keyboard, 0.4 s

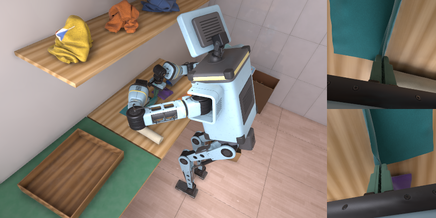R 53 1069 1247, -5 100 2, -85 -5 53, 2. L -53 1069 1083, -2 100 1, 85 2 -53, 3. Base. Camera 1149, 7 69 72, 99 -10 0

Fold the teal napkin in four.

R> a16 r16 w10 i1 z3 L> a16 r15 w10 z3
